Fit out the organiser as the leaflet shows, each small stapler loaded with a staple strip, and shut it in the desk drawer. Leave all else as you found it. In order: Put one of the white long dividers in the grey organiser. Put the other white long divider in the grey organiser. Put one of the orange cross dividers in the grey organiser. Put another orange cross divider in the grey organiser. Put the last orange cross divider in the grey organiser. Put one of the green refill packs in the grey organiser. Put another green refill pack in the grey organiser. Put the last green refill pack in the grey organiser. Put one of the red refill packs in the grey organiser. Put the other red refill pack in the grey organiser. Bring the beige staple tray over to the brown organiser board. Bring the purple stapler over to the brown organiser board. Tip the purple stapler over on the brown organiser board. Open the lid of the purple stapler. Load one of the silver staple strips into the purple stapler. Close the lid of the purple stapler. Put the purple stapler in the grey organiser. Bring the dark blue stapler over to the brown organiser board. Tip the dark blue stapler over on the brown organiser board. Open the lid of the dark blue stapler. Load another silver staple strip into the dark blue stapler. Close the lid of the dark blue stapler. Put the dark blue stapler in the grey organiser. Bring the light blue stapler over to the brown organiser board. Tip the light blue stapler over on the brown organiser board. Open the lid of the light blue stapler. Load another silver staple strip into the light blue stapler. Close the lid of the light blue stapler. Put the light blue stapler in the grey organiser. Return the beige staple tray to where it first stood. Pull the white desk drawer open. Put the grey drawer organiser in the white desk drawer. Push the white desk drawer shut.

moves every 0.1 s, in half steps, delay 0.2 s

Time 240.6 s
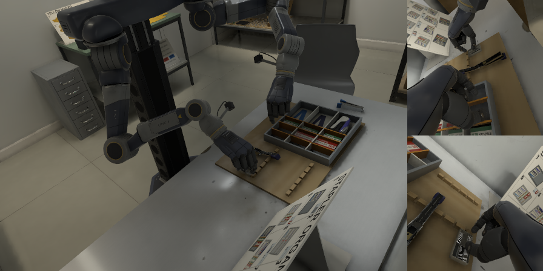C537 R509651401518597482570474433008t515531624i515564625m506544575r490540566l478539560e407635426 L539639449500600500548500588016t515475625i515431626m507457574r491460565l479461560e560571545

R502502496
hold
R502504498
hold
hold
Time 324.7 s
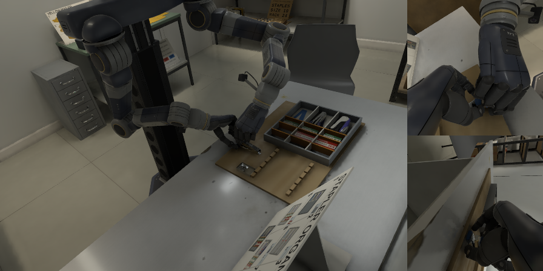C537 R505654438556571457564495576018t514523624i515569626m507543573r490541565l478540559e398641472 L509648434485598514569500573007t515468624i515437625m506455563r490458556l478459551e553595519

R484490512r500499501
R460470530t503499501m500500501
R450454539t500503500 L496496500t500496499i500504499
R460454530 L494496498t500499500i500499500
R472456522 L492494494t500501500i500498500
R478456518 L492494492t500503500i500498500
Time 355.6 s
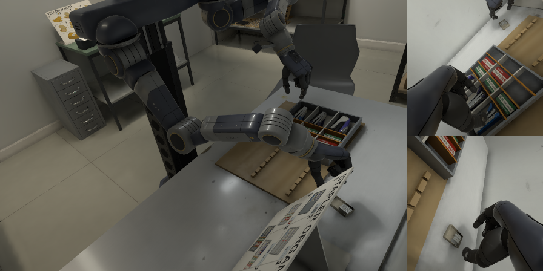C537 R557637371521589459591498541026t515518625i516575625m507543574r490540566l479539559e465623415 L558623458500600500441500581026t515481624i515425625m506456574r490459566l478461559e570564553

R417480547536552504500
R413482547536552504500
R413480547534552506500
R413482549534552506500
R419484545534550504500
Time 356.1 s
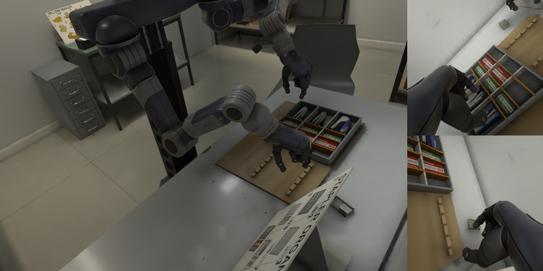C537 R534632385504599485600495492026t515518625i516575625m507543574r490540566l479539559e457632424 L558623458500600500441500581026t515481624i515425625m506456574r490459566l478461559e570564553

R448490527522532504500
hold
R496500502
hold
hold
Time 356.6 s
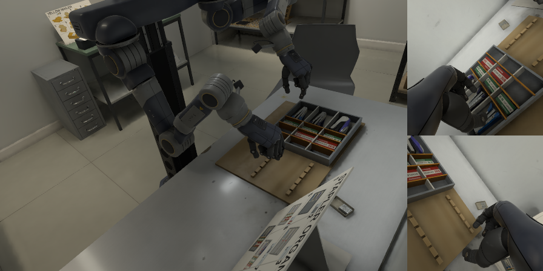C537 R522630391500600500595500468026t515518625i516575625m507543574r490540566l479539559e454634428 L558624458500600500441500581026t515481624i515425625m506456574r490459566l478461559e570564553

B496497500
B489492500
B482486500
R492496500 B475480500
B468475500
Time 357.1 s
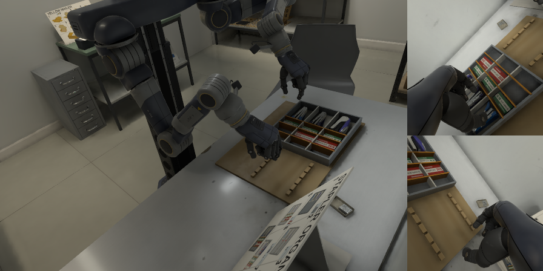C537 R518630392499600500595501468026t515518625i516575625m507543574r490540566l479539559e449634428 L553624458499600500441500581026t515481624i515425625m506456574r490459566l478461559e564564554

B463471500
B458467499
B453464499
B450462500
B448460500
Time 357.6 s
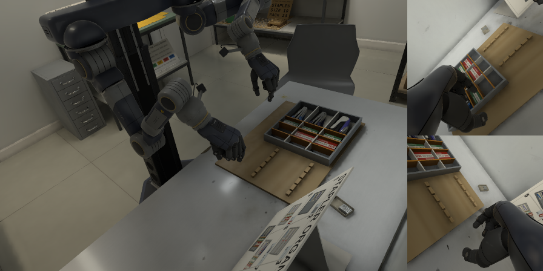C537 R490630395500600500595500468026t515518625i516575625m507543574r490540566l479539559e422634431 L525624461500600500441500581026t515481624i515425625m506456574r490459566l478461559e537564556

B447459499
B447459499
B448459500
B450461500
B453464500
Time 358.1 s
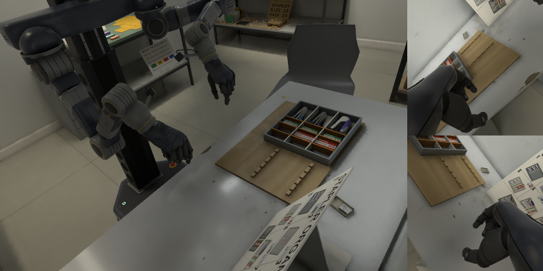C537 R452630399500600500595500468026t515518625i516575625m507543574r490540566l479539559e385634435 L488623465500600500441500581026t515481624i515425625m506456574r490459566l478461559e500564560

B458467500
B462470500
B468475499
B474480499
B481485500
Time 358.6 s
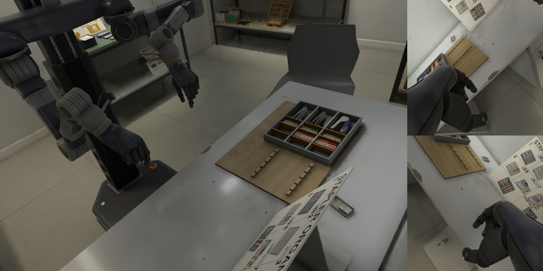C537 R423630401500600500595500468026t515518625i516575625m507543574r490540566l479539559e356634438 L459623468500600500441500581026t515481624i515425625m506456574r490459566l478461559e472564563

B488491500
hold
hold
hold
hold
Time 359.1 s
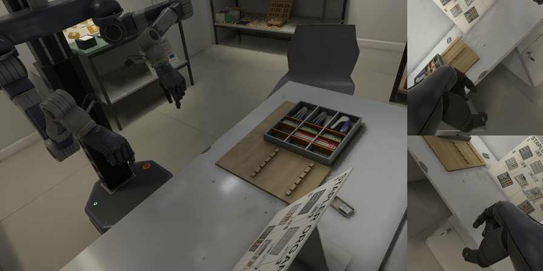C537 R416630402500600500595500468026t515518625i516575625m507543574r490540566l479539559e349634439 L452624468500600500441500581026t515481624i515425625m506456574r490459566l478461559e465564563

hold
hold
hold
hold
hold
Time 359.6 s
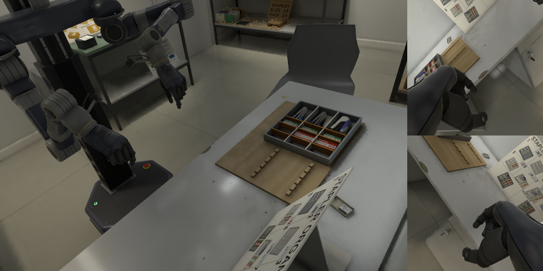C537 R416630402500600500595500468026t515518625i516575625m507543574r490540566l479539559e349634439 L452623469500600500441500581026t515481624i515425625m506456574r490459566l478461559e465564564

Rt500497501i500505501m499500505
Rt500488501i502514502m499502521
Rt500478500i505524500m498523542
Rt500475498i506522498m500555543
Rt500482497i506515497m501552526
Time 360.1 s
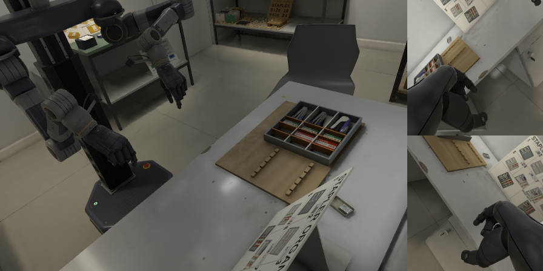C537 R417630402500600500595500468048t515506626i518591627m505547600r490540566l479539559e349634439 L452623468500600500441500581026t515481624i515425625m506456574r490459566l478461559e465564564

Rm502537506
Rm501516499
hold
Rm500503500
hold
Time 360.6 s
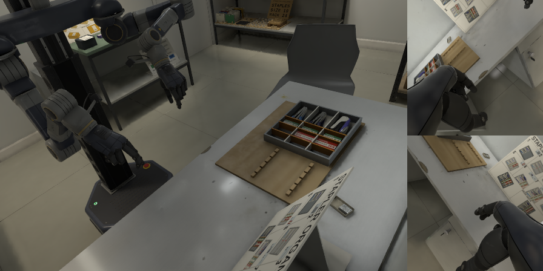C537 R417630402500600500595500468096t515488623i524606624m506606625r490540566l479539559e349634439 L452624468500600500441500581026t515481624i515425625m506456574r490459566l478461559e465564564

Lt500503501i501496501m500500504
Lt500512502i503487502m499498520
Lt500522501i504480501m498478541
Lt500525498i506477498m499453544
Lt500518497i506483497m501449527
Lm502461508
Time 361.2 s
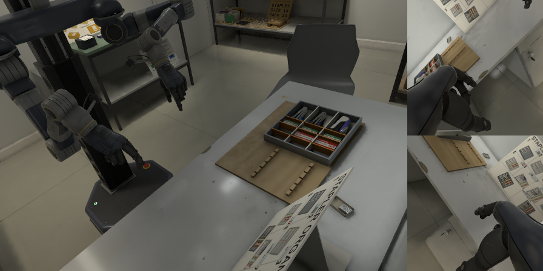C537 R417630402500600500595500468096t515488623i524606624m506607625r490540566l479539559e349634439 L452624468500600500441500581070t515503625i519403626m504434618r490459566l478461559e465564564

Lm501480500
hold
hold
Lm500499500
hold
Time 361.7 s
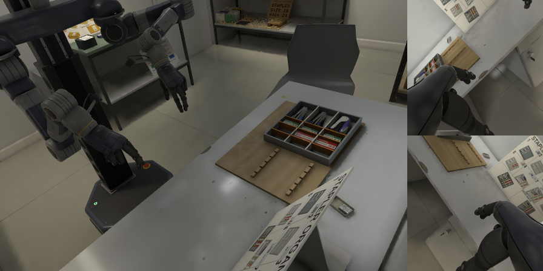C537 R417630402500600500595500468096t515488623i524606624m506607625r490540566l479539559e349634439 L452624468500600500441500581096t515512623i523394624m506394626r490459566l478461559e465564564

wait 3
R484524486484486488500t500511501i500492501m500494500 L540506504508524492500t500490501i500506501m500506499
R472550472466470474500t500517501i500486501m500488500 L584512505516548486500t500483501i500512501m500512499
R466558468462466470500t500516501i500487500m500488500 L600512509518554482500t500485501i500514501m500512500
R466558466462466470500t500514500i500489500m500488500 L600510509516556482500t500487500i500512500m500513501
R466560466460466471500t500514500i500488500m500488500 L600512509518556482500t500486500i500511500m500513501
R466562466460466473500t500513500i500487500m500488500 L600512507518556482500t500486500i500511500m500512500
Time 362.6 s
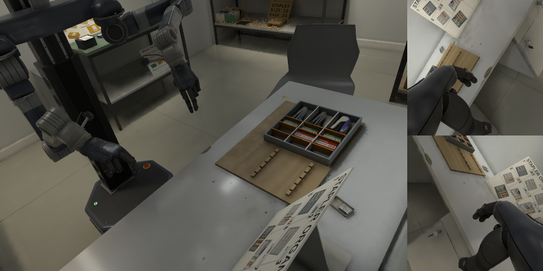C537 R412640396519596479597478491072t515505624i524591625m506594625r490540566l479539559e331642451 L470626470512599509471494596074t515496624i523408626m506406625r490459566l478461559e463560568

R466562464462466472500t500509500i500488500m500488500 L598514507518556482500t500488500i500511500m500512500
R466562462462466470500t500502500i500495500m500488500 L598514509518558480500t500491500i500512500m500512500e512526474
R466562462460466471500t500501500i500496500m500495500 L598514509518558480500t500491500i500512500m500512500e514526464
R468562462460466471500t500498500i500499500m501500500 L598512511518556482500t500491500i500513500m500513500e515528456
R470560462460464473500t500504500i500497500m500499500r500500499l500501499e510496482 L598512511518556482500t500499499i500502499m500502499e513524446
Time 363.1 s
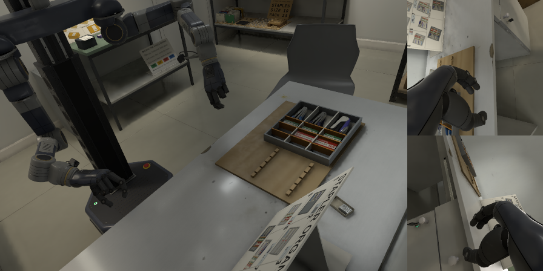C537 R404657385554574459584457533040t515519624i524575625m506575625r490540566l479539559e323644461 L499630473535593514522478595035t515477624i523427626m506427626r490459566l478461559e466567561

R472554462462468472500t500502500i500499500m500497500r500500501l500500501e525492438 L590512509516552482500t501495499i500503499m500504499r500500498l501499498e513518442
R482532476476480482500t500503500i500498500r499500500l501500500 L554508505510532488500t500501500i500501500m500501500r500500501l501500500
R494508494t500499500i500499500m500499500r500500501l501500501 L516502504t500496500i500504500m500504500r500500499
Rt499500500i500501500 L500496504500502498500t500497499m500503499r500500497l500500498
Ri500501500 Lt500498500i500502500m500501500r500500501l500500501
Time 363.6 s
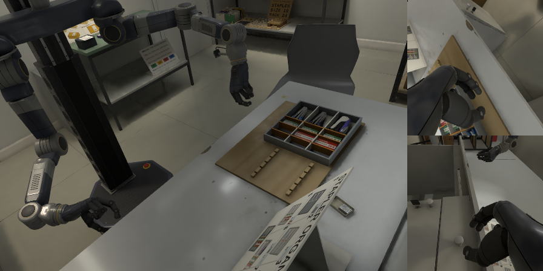C537 R399669376578546458562455565036t515522624i523572625m506572625r490540566l479539559e327643451 L521633474550586508553462576021t515471624i523435625m506436625r490460565l479461559e468571551

Lt500499500m500501500r500500502l500500501
Lt500497500i500501500m500502500r500500499l500500499
R500500500t501500500 Lt500501500m501500500r500500501l500500501
L498498500t500497499i500502499m500502499r500500499l500500499
R500500502 L500498500t500502501i500500501m500499501r500500502l500500501
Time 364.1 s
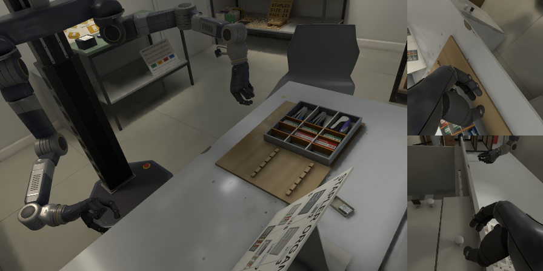C537 R399669377577547458562456565036t514521624i524572625m506572625r490540566l479539560e327643451 L521633474550586507554462576014t515467624i523438625m506439625r490460564l479461558e468571551

Lt500501501i500499501m500499501r500500501
hold
hold
R514506492500498500500t500501500i500499500m500499500
R530514484
R534516480
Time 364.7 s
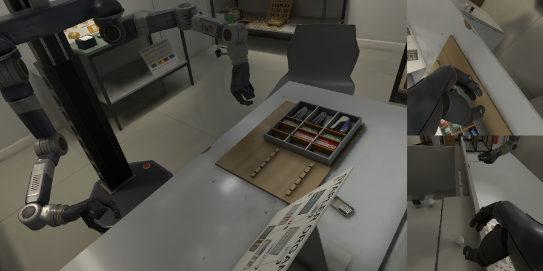C537 R399669377577547458562456565036t515521624i524572625m506572625r490540566l479539560e328642450 L522633474551586507553462576016t515468624i523438626m506438626r490460566l478461559e468571550

R532516482
R528514486
R522512488
R518510490
R516510490
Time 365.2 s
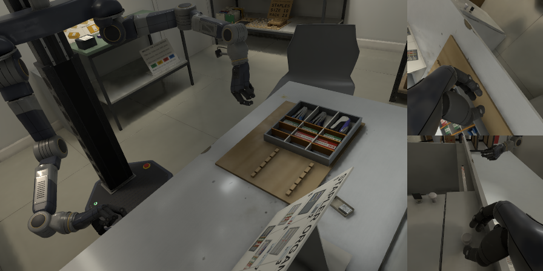C537 R408674372578547458562456565035t515522624i523572625m506572625r490540566l479539560e332640442 L522633474551586507553462576016t515468624i523438626m506438626r490460566l478461559e468571550

R510506494
hold
hold
Rt500504500i500496500m500496500
Rt500505500i500495500m500495500
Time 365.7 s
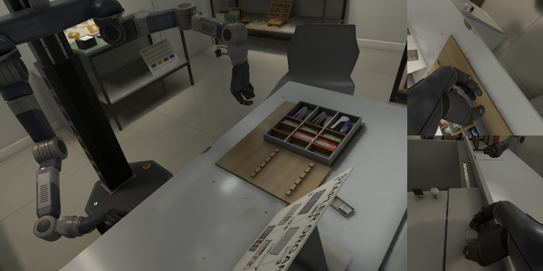C537 R411676370578547458562456565035t515522624i523572625m506572625r490540566l479539560e333639440 L521633474551586507553462576016t515468624i523438626m506438626r490460566l478461559e468571550

Ri500495500m500495500
Rt500504500i500495500m500495500
Rt499504500i500495500m500495500
Rt499504500i500495500m500495500
Rt500504500i500495500m500495500
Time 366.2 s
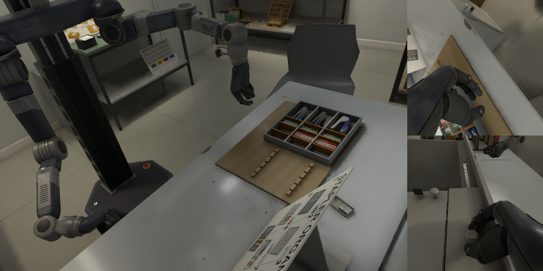C537 R411675370578547458562456565020t515529624i524564626m506564625r490540566l479539560e333639440 L522633474551586507553462576016t515468624i523438626m506438626r490460566l478461559e468571550

Rt500504500i500500499m500495500
Rt501500500m500495500
Rt500499500m500495500
Rt500505499i500496500m500498499r500500499
Rt501512497i499493499m500496497r500500497l500500498
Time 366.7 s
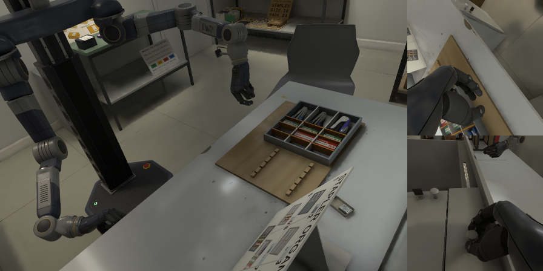C537 R411675370578547458562456565015t515530625i524563625m506557626r490540566l479539560e333639440 L522633474551586507553462576016t515468624i523438626m506438626r490460566l478461559e468571550

Rt502516495i499491498m499494496l500500497
Rt501513496i499493498r500500497
Rt502514496i499493498r500500497l501500497
Rt502515495i498492497m500494497r500500497
Rt501514496m500495498r500500497l501501498
Rt501511497i499494498m500496498r500500497l500500498
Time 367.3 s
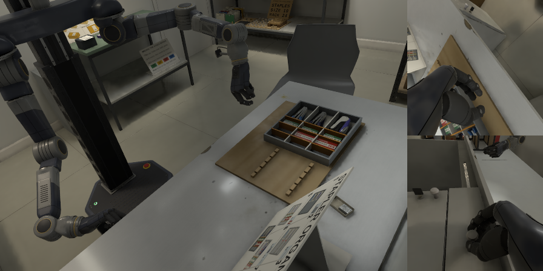C537 R412676370578547458562456565011t515533624i524561625m506556625r490540562l479539556e333639440 L522633474551586507553462576016t515468624i523438626m506438626r490460566l478461559e468571550

Rl500500498
Rr500501497l500500498
Rl500501498
hold
R496498502
Rm500497499r499501499l500501499
Ri499493498m500496499
Rt501513496i499492498r499502499
Rt502515495i498491497m500494497l500501500
R494498504t502516495
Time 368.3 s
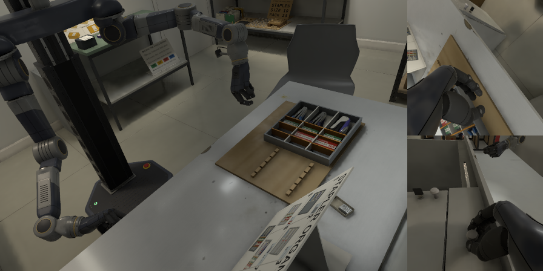C537 R411676370578547458562456565011t515533624i524561625m506557625r490542556l478541551e333639440 L522633474551586507553462576016t515468624i523438626m506438626r490460566l478461559e468571551

R490498508
R486498510m500495498
R486498510
R478498518
R464498532
R447498549
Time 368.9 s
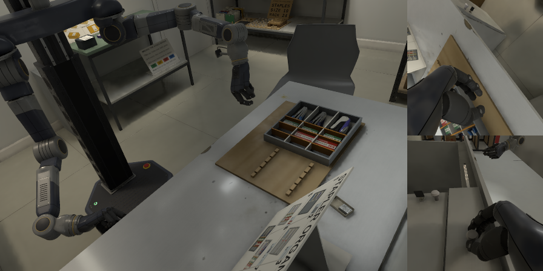C537 R409675372578547458562456565010t515534624i523561625m506557625r489543556l478542551e331641443 L522633474551586507553462576016t515468624i523438626m506438626r490460566l478461559e468571551

R433498563
R425498569
R425498571
R425498569t501510497i499492498m500497499
R427500569
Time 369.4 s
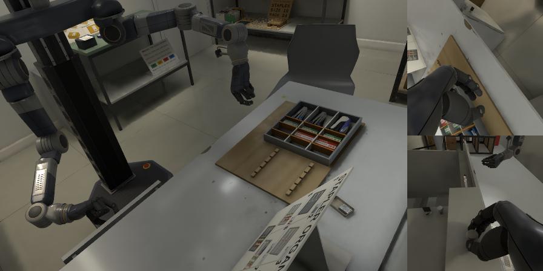C537 R393675387578547458562456565010t515534624i523561625m506557625r489543556l478542551e323644462 L522633474551586507553462576016t515468624i523438626m506438626r490460566l478461559e468571551

R427500569i499492497
R425500569t501511497
R425500569
R427500569
R433500561m500497499
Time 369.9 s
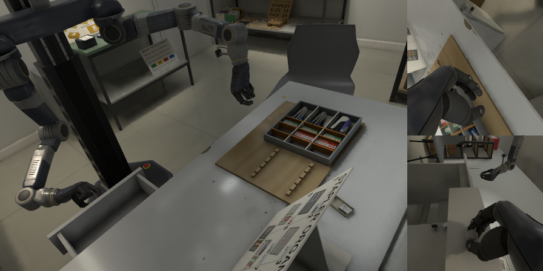C537 R373675406578547458562456565011t515533624i524562625m506557625r489543556l478542551e317641482 L522633474551586507553462576016t515468624i523438626m506438626r490460566l478461559e468571550

R443500551
R458500539
R472500524t501512496i498491497
R482500516t501510497
R486500510
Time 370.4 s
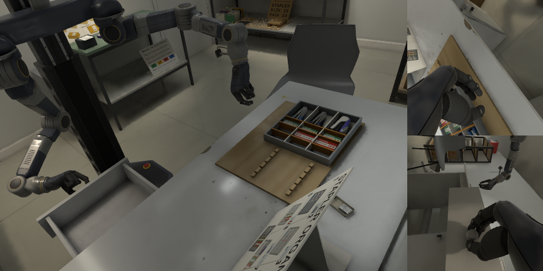C537 R358675420578547458562456565011t515534624i524562625m506557625r489543556l478542551e316638491 L522633474551586507553462576016t515468624i523438626m506438626r490460566l478461559e468571550

R490498508t501512496
Rt501514495i499490496m500495498
Rt501516494i499489496
hold
Rt502515495
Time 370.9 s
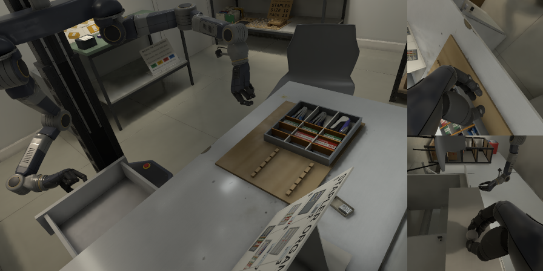C537 R357675421578547458562456565011t515534624i524562625m507557626r489543556l478542551e316638492 L522633474550586507553462576016t515468624i523438626m506438626r490460566l478461559e468571550

R498500502500500500500
hold
R496498502
hold
R498500500500500500500
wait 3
